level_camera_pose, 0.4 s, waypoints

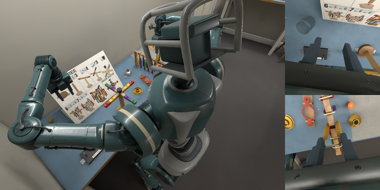R 93 611 917, 0 100 0, 62 0 79, 33. L -408 595 510, 0 100 0, 70 -1 71, 46. Base. Camera 851, -2 76 65, 100 3 0
R523653479500600500562500579033 L398649378500600500570499571046 B500500500

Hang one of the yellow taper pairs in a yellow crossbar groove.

R518640472500600500553500585031
